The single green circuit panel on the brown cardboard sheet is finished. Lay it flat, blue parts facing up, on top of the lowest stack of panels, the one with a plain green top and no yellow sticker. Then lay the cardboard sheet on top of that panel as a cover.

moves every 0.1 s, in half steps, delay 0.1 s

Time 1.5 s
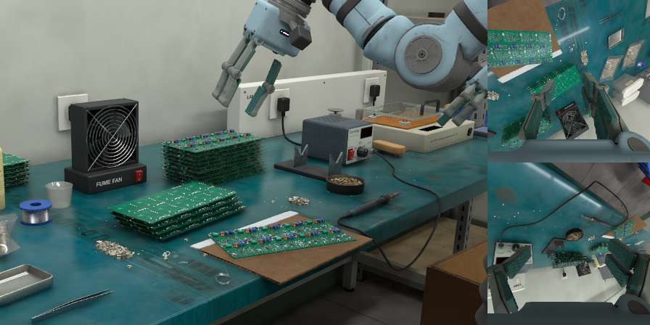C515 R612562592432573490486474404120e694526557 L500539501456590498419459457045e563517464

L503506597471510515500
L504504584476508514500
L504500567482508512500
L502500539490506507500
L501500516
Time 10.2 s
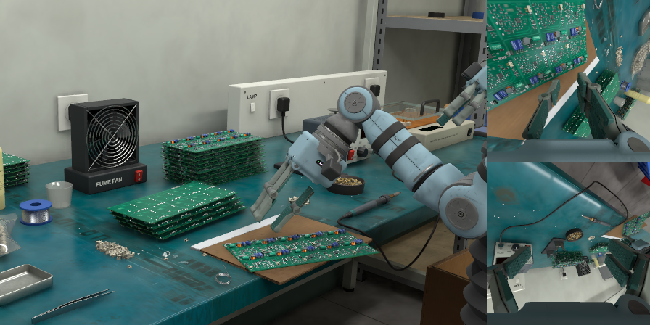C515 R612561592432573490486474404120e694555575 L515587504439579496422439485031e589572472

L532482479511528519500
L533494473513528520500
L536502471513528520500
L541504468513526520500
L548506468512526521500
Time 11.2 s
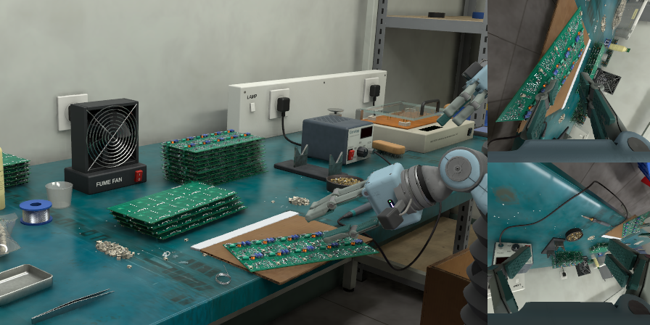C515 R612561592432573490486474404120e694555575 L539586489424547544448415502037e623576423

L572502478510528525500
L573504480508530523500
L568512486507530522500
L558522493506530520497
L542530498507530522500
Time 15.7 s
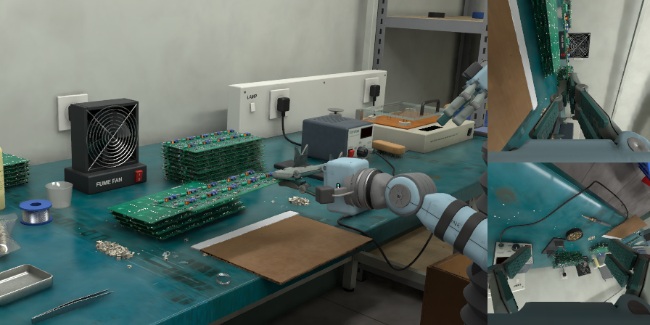C515 R612561592432573490486474404120e694555575 L520575517426512566491401508002e606580435

L444508567493490497500
L444512564493490497500
L446514563493490497500
L452512554496490498500
L461508543496492498500
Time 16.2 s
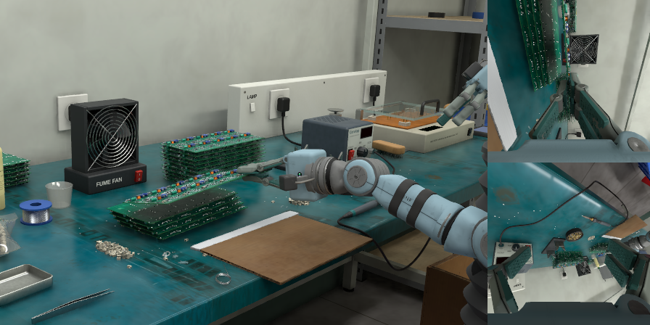C515 R612561592432573490486474404120e694555575 L505579535421517558487401512002e595578458

L481504522
L494500509
hold
hold
hold
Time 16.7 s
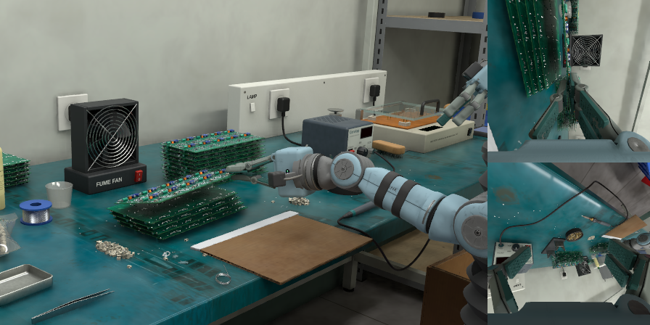C515 R612561592432573490486474404120e694555575 L501580539419519556486402513002e591575465

hold
L497506502499500506500
L494514506499500510500
L494518509
L497518507501500504500
L501514504
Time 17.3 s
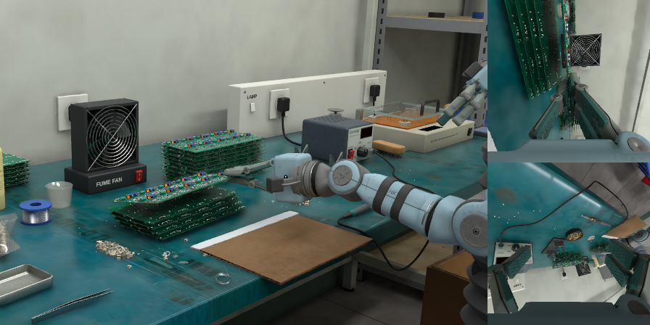C515 R612561592432573490486474404120e694555575 L500582540419515556490401513002e590574466

L501512502500500500510
L500506500499500498509
hold
hold
L500500500500500500503
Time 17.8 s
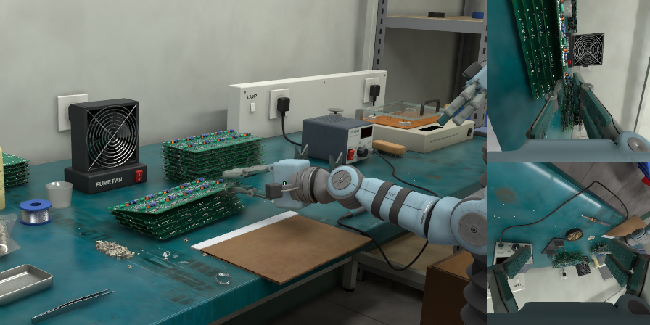C515 R612561592432573490486474404120e694555575 L500585541419515556491401513015e590574466

L499498498496500493500
L499496498493498486506
L500494500487498477500
L498494501485498471503
L499494503484500470500
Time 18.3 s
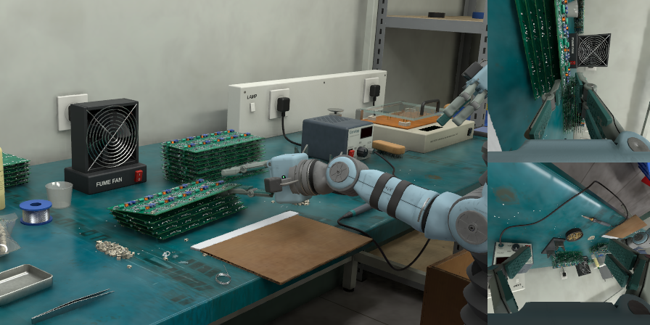C515 R612561592432573490486474404120e694555575 L500584540420526554481403518022e589573467

L498496501484500470500
L498496501486498476500
L500498500489498481500
L503500498494500487500
L508504494
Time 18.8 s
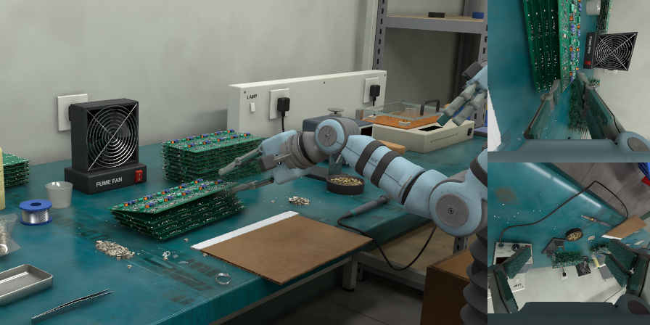C515 R612561592432573490486474404120e694555575 L500583541429550549459414529025e583569472

L510506493499500498500
L510508493
L508508494
L508510494
L508510494
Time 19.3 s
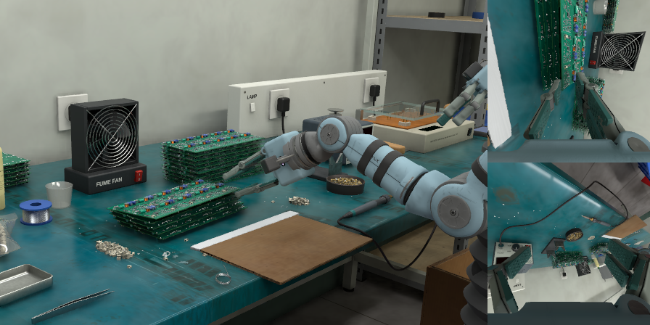C515 R612561592432573490486474404120e694555575 L502585539430553548457415530025e584570472

L507508493
L512506489
L517502489
L522496485
L522494483
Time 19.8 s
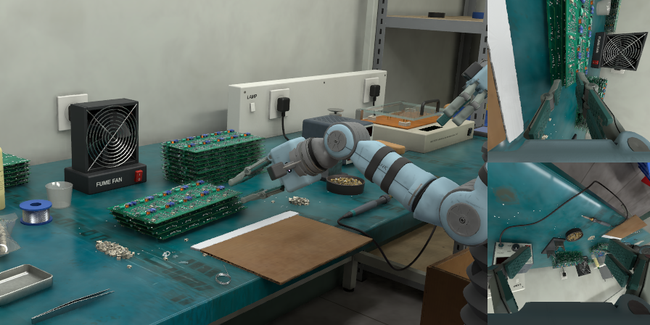C515 R612561592432573490486474404120e694555575 L505587537430553548457415530025e587572469

L515494487
hold
hold
hold
L512484485503498505503
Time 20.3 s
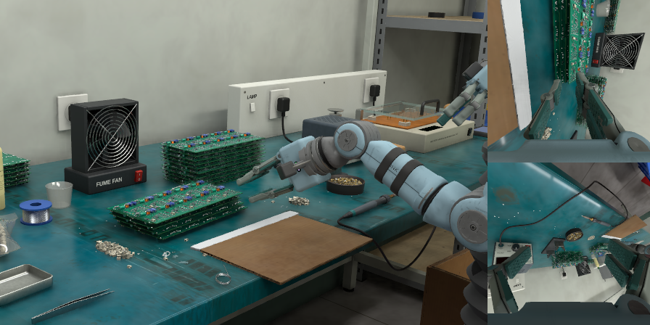C515 R612561592432573490486474404120e694555575 L508586535430553548457415530025e590574468

L524466467508498512500
L535466445511498517500
L540476427513496520500
L545492412516494523500
L545506405516494523500
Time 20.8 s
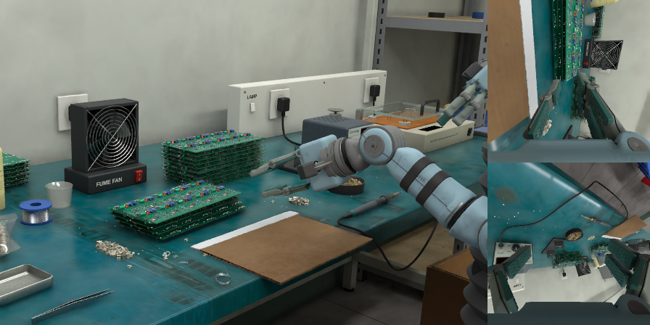C515 R612561592432573490486474404120e694555575 L516579522423539551467408521028e604580453

L547516401515494522500
L549520402512492521500
L551522403511492519500
L553522407510492518500
L553522414508494516500
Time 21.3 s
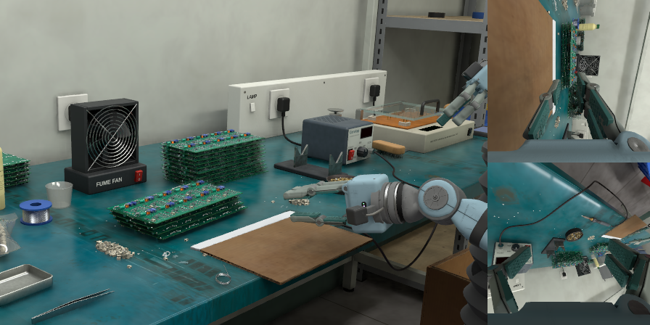C515 R612561592432573490486474404120e694554575 L528583499416520550482402510028e619578429

L553524421506496513500
L546532435505498511500
L537540451505500511500
L530546465505502511500
L520550484507502510500
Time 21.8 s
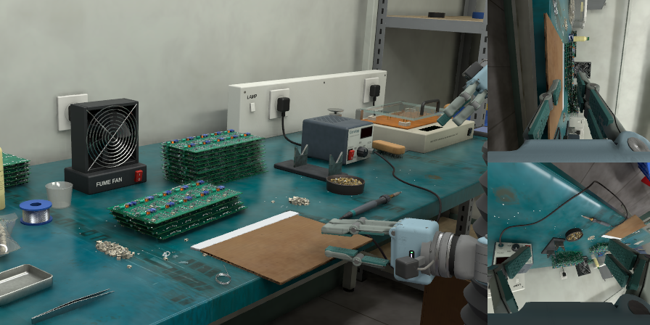C515 R612561592432573490486474404120e694554575 L540590480413508548493400504028e631569411

L511548498507504510500
L503530505
hold
L500502500
hold
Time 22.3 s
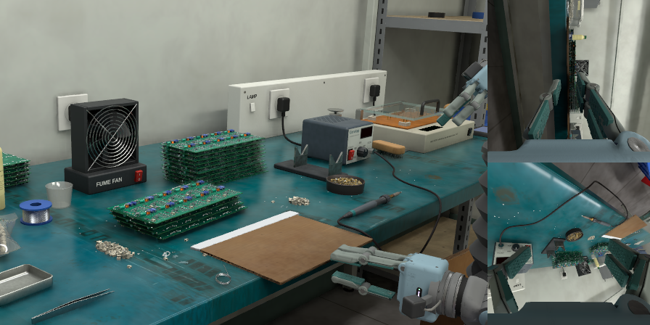C515 R612561592432573490486474404120e694555575 L543599478414500550500400500028e631570412

L498500501
L492500510
L483500518500500500497
L480500521
L479500519
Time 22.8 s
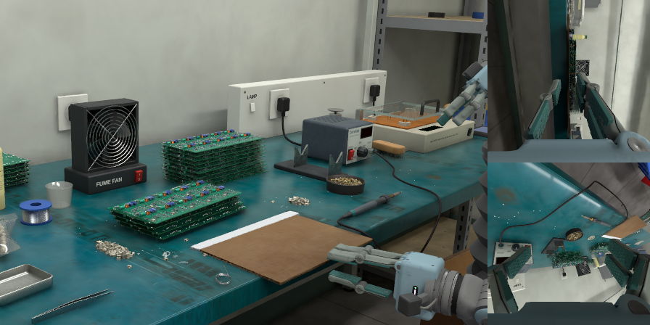C515 R612561592432573490486474404120e694555575 L540599480414500550500400500025e628572415

L481500515
L483500511
hold
hold
L500500500
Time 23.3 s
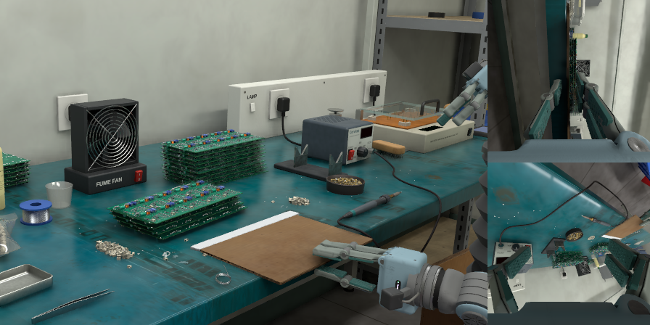C515 R612561592432573490486474404120e694555575 L537599483414500550500400500025e626574417

L500500500500500500475
hold
hold
hold
hold
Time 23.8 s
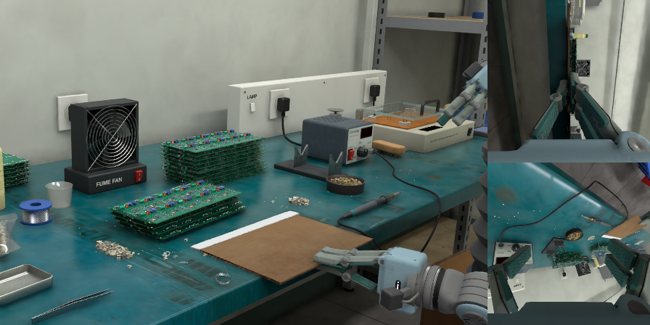C515 R612561592432573490486474404120e694555575 L537599483414500550500400500003e626574417

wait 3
L497478499
L496456501
L497444502
L495438503
L487436506
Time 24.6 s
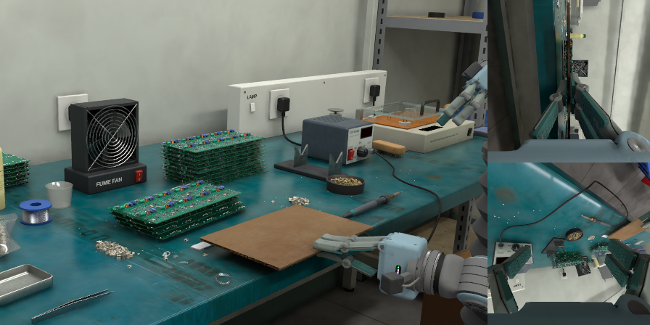C515 R612561592432573490486474404120e694555575 L536592484414501551499400501003e626573415

L477440513500498500500
L459446525
L444456535497498499500
L433468543496496498500
L428478546495496496500
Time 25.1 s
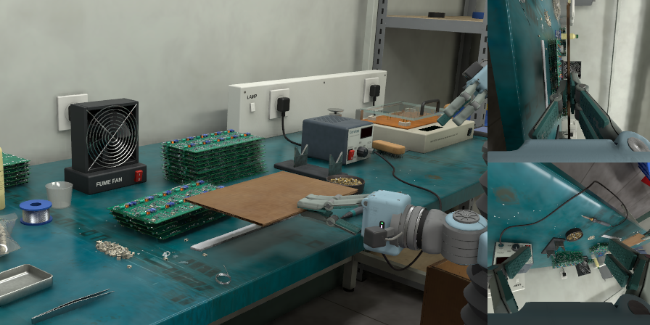C515 R612561592432573490486474404120e694554575 L526577490413502549499400502003e615576419

L424486549497496495500
L424492549
L426502545498496497500
L428510544495496496500
L431516541495496496500
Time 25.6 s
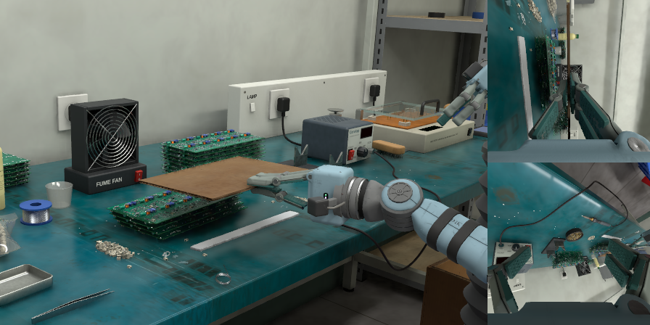C515 R612561592432573490486474404120e694555575 L506575502411505546496400504003e598579435

L433520540495498496500
L441520535497498495500
L452516530497498495500
L474510515
L491506504
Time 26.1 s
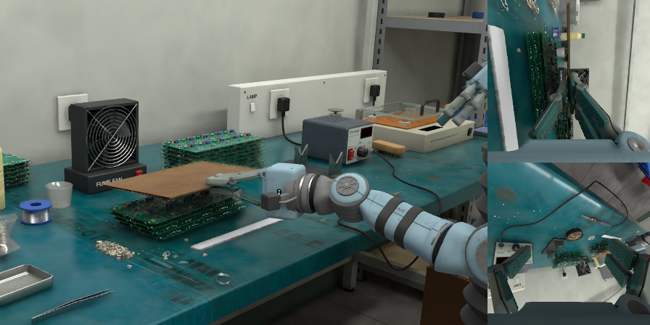C515 R612561592432573490486474404120e694555575 L492578511411508545494400506003e588577445

hold
L502502499
L500504500
L496512505
L491520508499498498500
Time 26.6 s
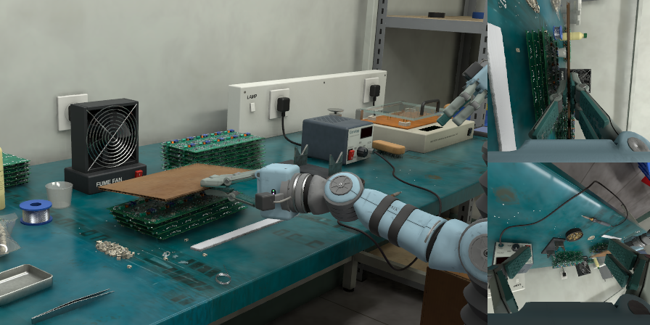C515 R612561592432573490486474404120e694555575 L490579512411509544493400507003e586577447

L493522507
L496518505
L498516501
L500512500500500500510
L500506500500500500509
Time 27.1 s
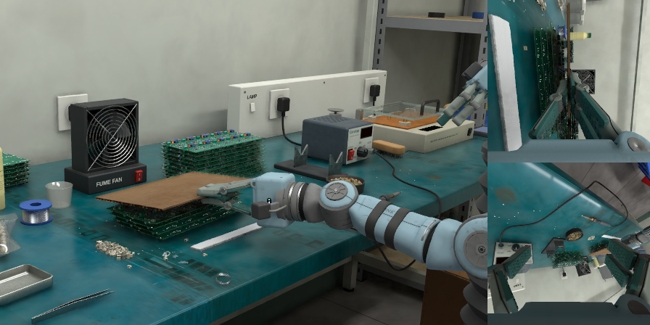C515 R612561592432573490486474404120e694555575 L489584514411510543492401507003e586577449

hold
hold
L499500498499500498503
L499504498497500492500
L499508498494498484506
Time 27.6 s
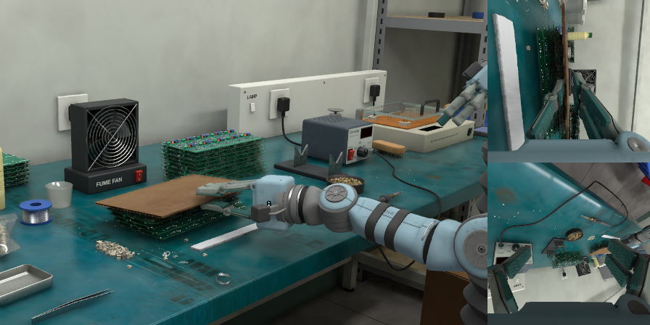C515 R612561592432573490486474404120e694555575 L489585513411511543491401508018e586577449

L500510500492498477500
L500512500491500472500
L503512498493500476500
L511508495495500482500
L519504489
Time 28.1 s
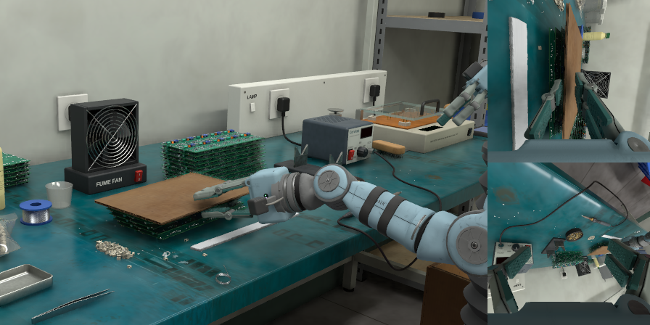C515 R612561592432573490486474404120e694555575 L489587513414530541473405514022e583576450

L522502485
L515500490500500500500
hold
hold
hold
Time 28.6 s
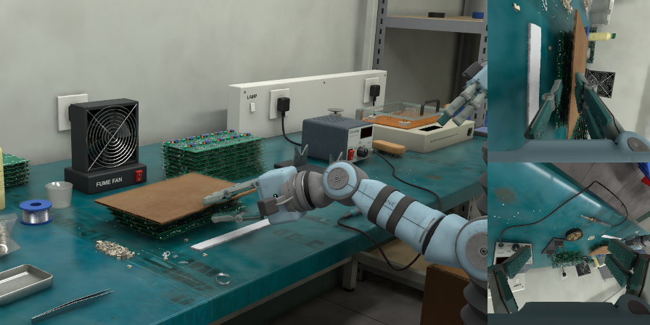C515 R612561592432573490486474404120e694555575 L493588511415534541469406515022e586577447

L515490487500500500510
L531478474500500500533
L540470466501500502500
L539464469503500505540
L536462471502500506526
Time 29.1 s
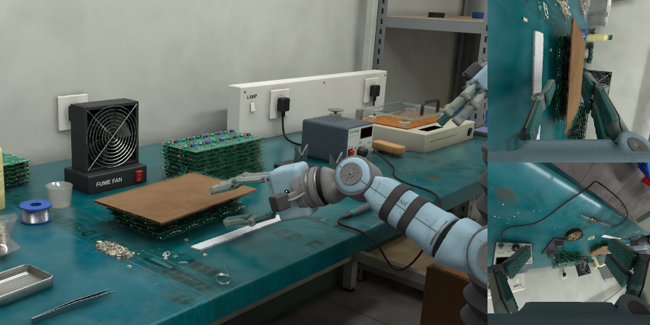C515 R612561592432573490486474404120e694555575 L499583506415533541470406514059e590578440

L533462473502500506539
L531460474502500506500
L531460474504500507531
L529466478503500505500
L522472483503498505500
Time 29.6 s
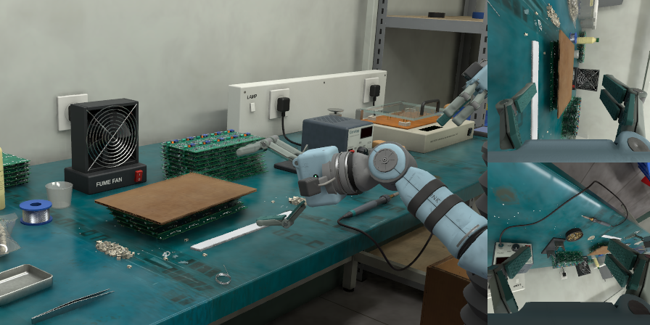C515 R612561592432573490486474404120e694555575 L507574499414528542474404512113e594578433

L512484489
hold
hold
hold
hold
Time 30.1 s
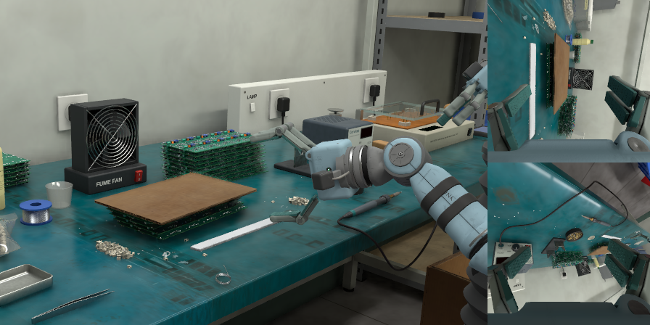C515 R612561592432573490486474404120e694555575 L510570497413526542476403511120e596578431

hold
hold
hold
hold
hold
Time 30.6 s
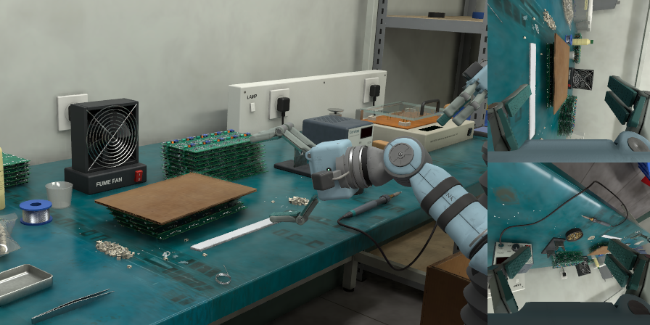C515 R612561592432573490486474404120e694555575 L510570497413526542476403511120e596578431

done
